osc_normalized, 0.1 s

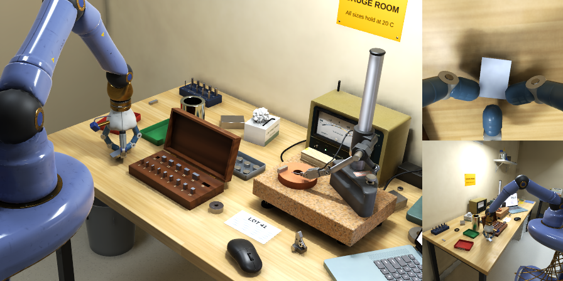R 506 239 13, 0 0 -100, 57 82 0, 20, tips 0 -22 133, 15 13 132, -11 6 129. Base. Camera -464 -1042 942, 63 60 -48, 70 -71 3

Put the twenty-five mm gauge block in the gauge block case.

[0.000, 0.000, 0.000, 0.000, 0.000, 0.000, 0.93, 0.000, 0.000, 0.000, 0.000, 0.000, 0.000, 0.000, 0.000, 0.000, 0.000, 0.000, 0.000]
